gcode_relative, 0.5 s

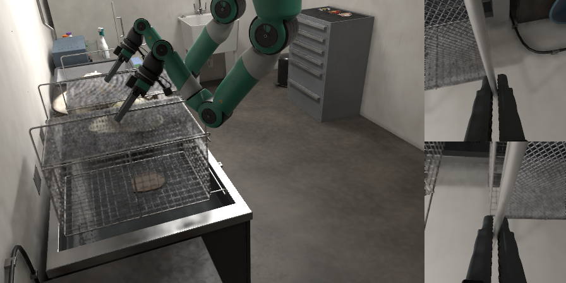R 449 -389 1215, 68 11 -72, -9 99 6, 6. L 417 -5 1215, 68 14 -72, -9 99 11, 6. Base. Camera 361 1061 1686, -19 -85 -49, -97 24 -6

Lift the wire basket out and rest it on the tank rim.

T1 G91 G1 X0.0 Y0.0 Z0.0 A0.0 B0.0 C0.0 S0.3
T2 G91 G1 X0.0 Y0.0 Z0.0 A0.0 B0.0 C0.0 S0.3
